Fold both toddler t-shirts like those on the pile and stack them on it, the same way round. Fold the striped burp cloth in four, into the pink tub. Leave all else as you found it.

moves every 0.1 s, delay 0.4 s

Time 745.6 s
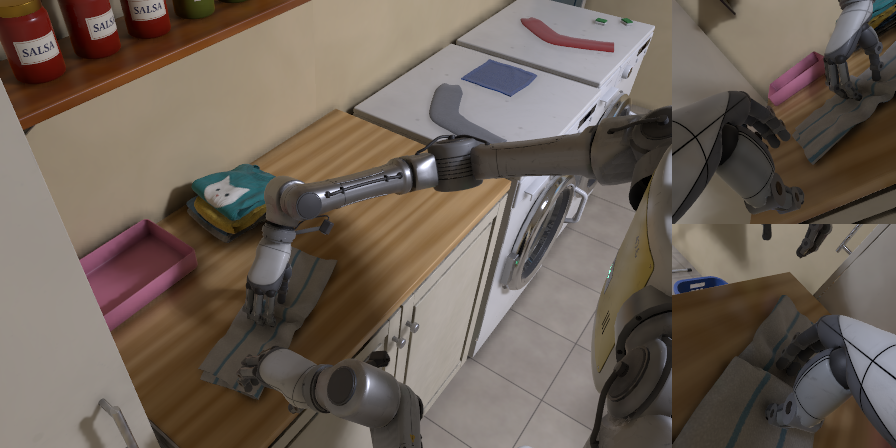C542 R468726435499600498462498408044t514521634i525581635m506581635r489582631e559671483 L474708377474595517579531447059t513487634i525411635m507411635r488411631e529687271

R501502499498500501500t503532488i498482495m500489498r500497500
R502500500t501520491i499486496m500490498r500495500
Rt499511496r500494500
Rt499510496i500489497m500495499r500494500
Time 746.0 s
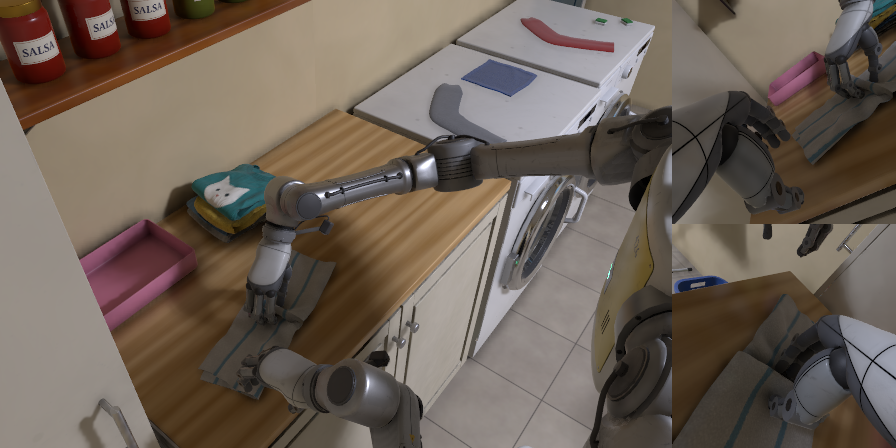C542 R468727435499600498462498408022t516536631i524572634m506577634r489576631e559671483 L474708377474595517579531447059t513487634i525411635m507411635r488411631e529687271

Rt499510497m500495500r500495500
R501500501499500500500t499507498i499489498r500496500
Rt499505499i499491498r500497500
Rt498501501i500493499m500497500r500497500
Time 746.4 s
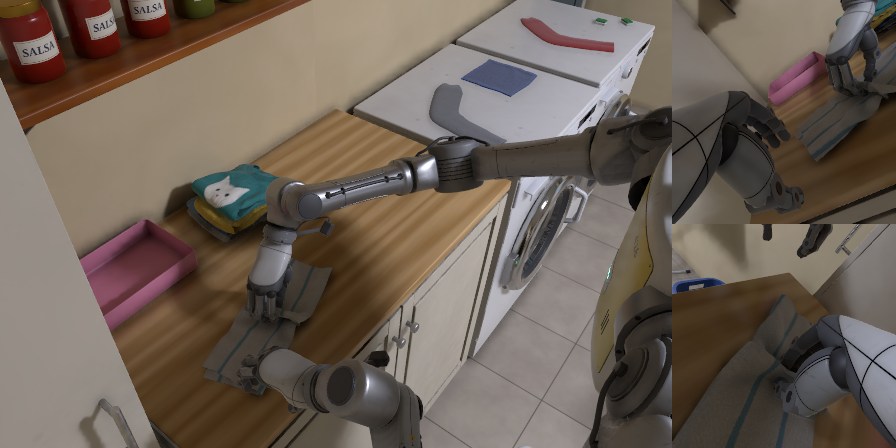C542 R468727435498600496462496408001t519550627i524566633m506568633r489570631e560672483 L474708377474595517579531447059t513487634i525411635m507411635r488411631e529687271

Rt498497502i500496499m500498500
Rt498495502i500497499m500499500r500498500
Rt498495502i500499500r500498500
Rt498495502i500501501m500500501
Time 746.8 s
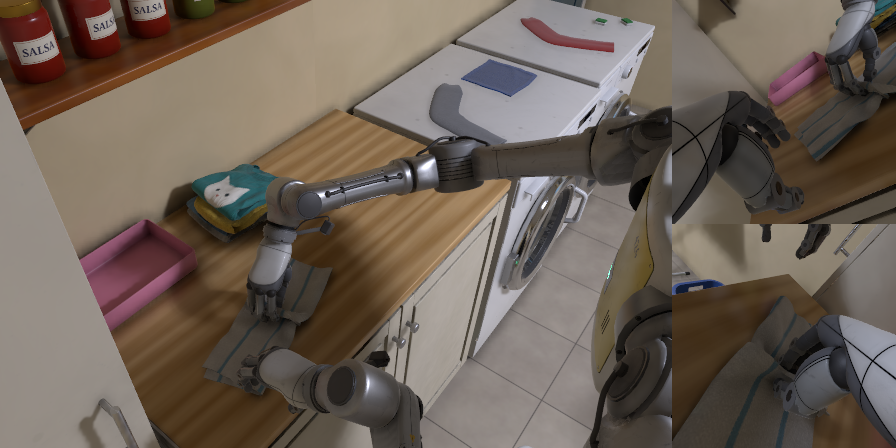C542 R468727435498600495462495408001t519549629i524565634m506567634r489565631e560672483 L474708377474595517579531447059t513487634i525411635m507411635r488411631e529687271

R502500501t498495502
Rt499495502m500501501
Rr500499500
Rt499495501
R502501501498500501500
R502499502492500504500t499495502i501501501
R503498504487500506500t499495502
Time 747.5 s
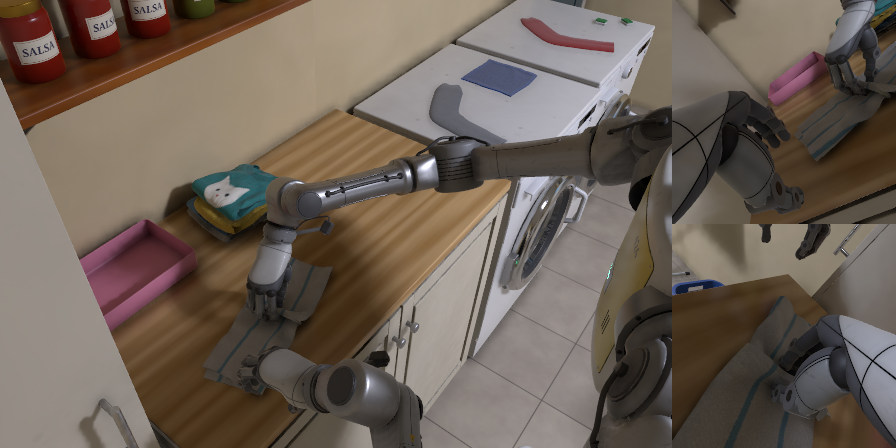C542 R468726435498600495462495408006t517543632i524564635m506566635r489562631e560671483 L474708377474595517579531447059t513487634i525411635m507411635r488411631e529687271

R503498504485500506500t499494501i500502500m500501500r500503500
R502497503486501506500t499493501i500502500r500505500
R501498501490501505500t498490501i500506500m500505500r500510500
R501498499494500503500t499494501i500502500m500502500r500505500
R501498497498500500500t498491501i500504500m500504500r500506500
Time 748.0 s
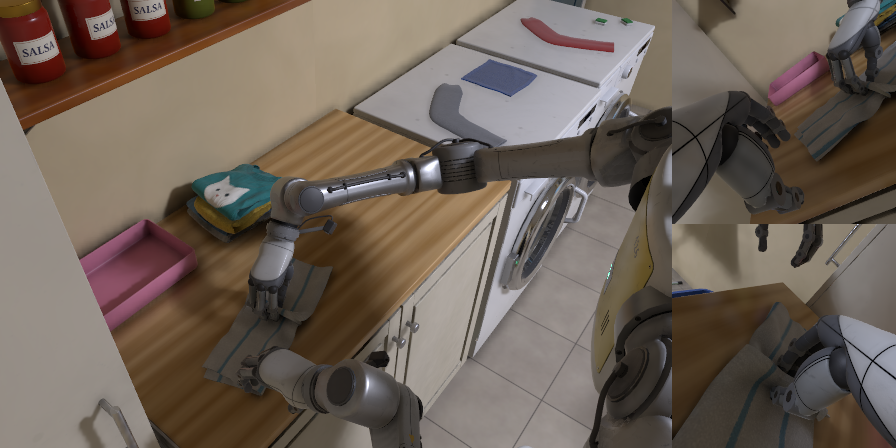C542 R468726435494599485462484409009t517541633i525565635m506567635r489561631e563675484 L474708377474595517579531447059t513487634i525411635m507411635r488411631e529687271

R500499497501500499500i500502500m500501500r500502500
R500500496504500498500t498490500i500505500m500505500r500505500
R500500496506500498500t499492500i500502500m500502500r500501500
R500500496507500498500t498490500i500504500m500504500r500504500
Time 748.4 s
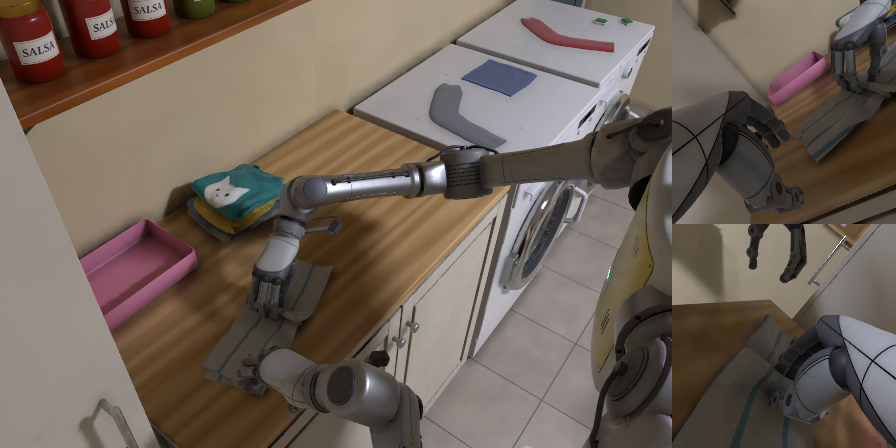C542 R468725434487595471463468413019t516534634i525570635m507570635r489570631e566679485 L474708377474595517579531447059t513487634i525411635m507411635r488411631e529687271

R500500497506500498500t498487500i500506500m500506500r500506500
R501500498t497484500i500508500m500508500r500509500
Rt498486500r500506500
R502501501500500500500
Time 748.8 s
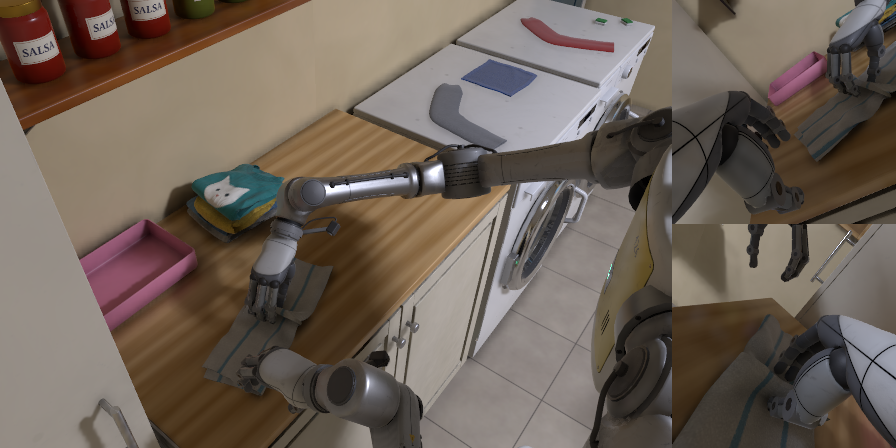C542 R467725433490596475463473411029t515528633i525573635m507574635r489574631e565677484 L474708377474595517579531447059t513487634i525411635m507411635r488411631e529687271

Rt499492501
Rt499494501
R501502500502500499500t499495501
R501504499506500497500t499496501
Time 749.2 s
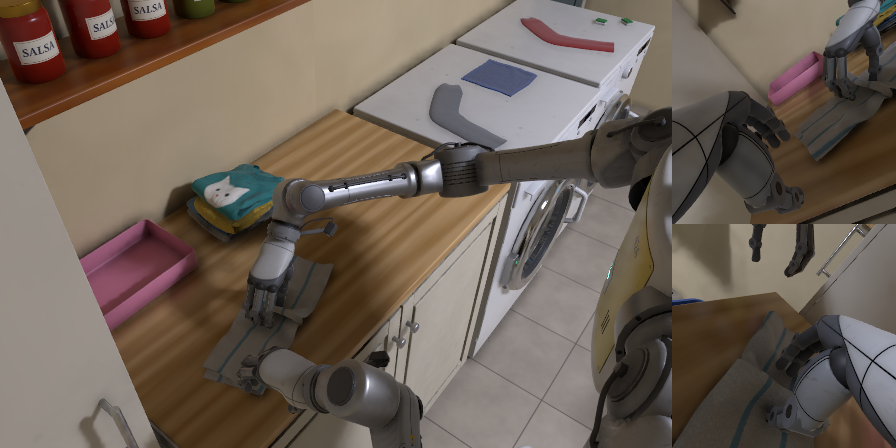C542 R467725432492598481462479410047t513517633i525581635m507581635r489582632e563676484 L474708377474595517579531447059t513487634i525411635m507411635r488411631e529687271

R501505498510500496500t499497501
R501506498511500495500t500497501
R501505499508500496500t500501500i500498500m500498500r500498500
R502504500i499500500m500501500
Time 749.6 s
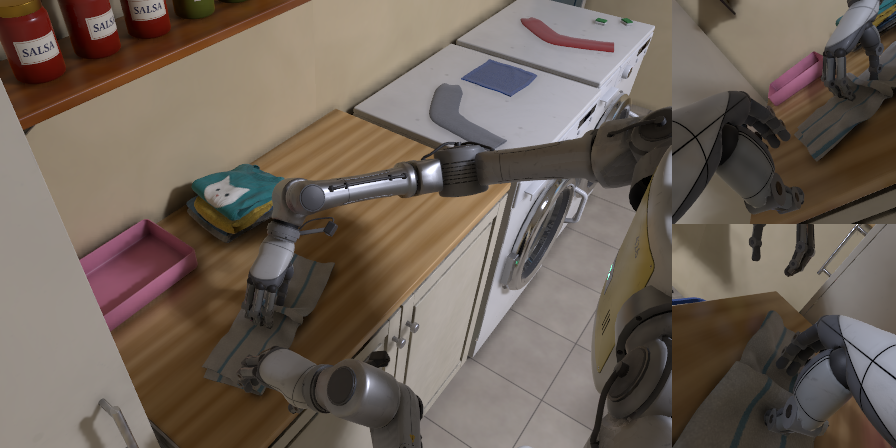C542 R467725432492598482462481410050t513515634i525582635m507582635r489582632e562675483 L474708377474595517579531447059t513487634i525411635m507411635r488411631e529687271

R502503501t501513498i499493499m500497499r500494500
Rt502529494i499485497m500492498
Rt504541487i499478494m500488497r500496500
Rt503533488i499481495m500488498r500495500
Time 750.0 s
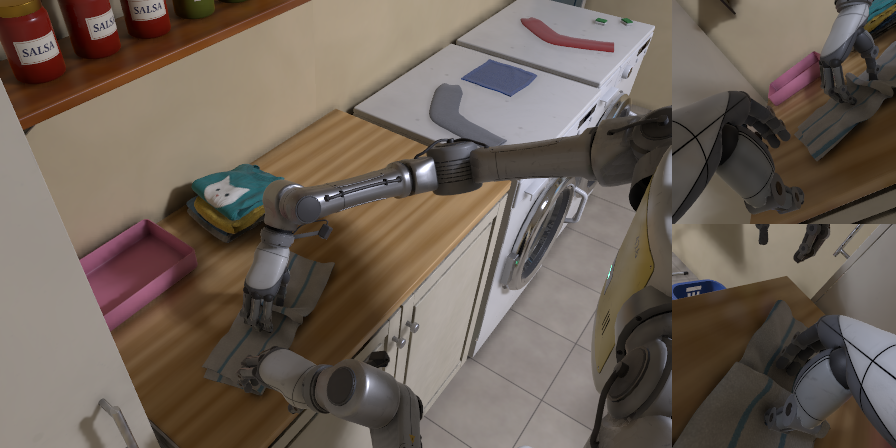C542 R467726431499600497461497408049t513516634i525581635m507582635r489582632e558671481 L474708377474595517579531447059t513487634i525411635m507411635r488411631e529687271

Rt500518493i499488497m500489498r500493500
R502499501499500501500t499508498i499490498m500493500r500492500
Rt499507499i499490498m500494500r500493500
Rt499505499i499491498r500494500
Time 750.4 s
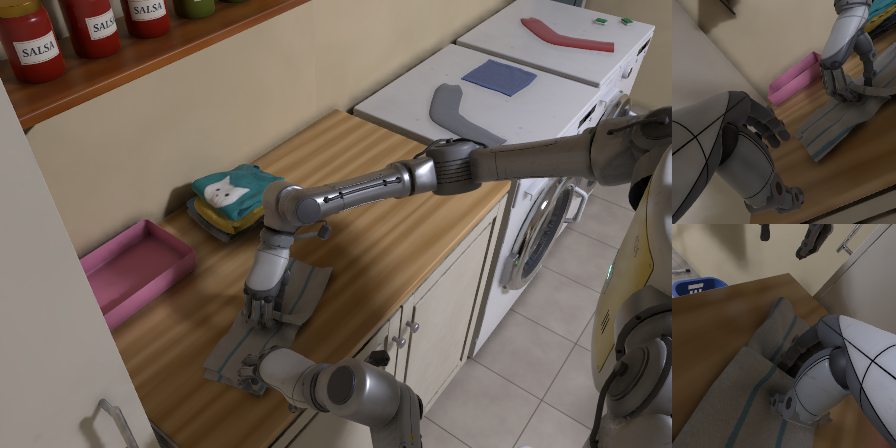C542 R467727432499600497461497408011t518543629i524566632m507574633r489576632e558671481 L474708377474595517579531447059t513487634i525411635m507411635r488411631e529687271

Rt499502500i500492498r500495500
R502501501499500500500t498500501i500493499r500495500
Rt499503499i500492498m499495499
R502500501499500500500t499505499
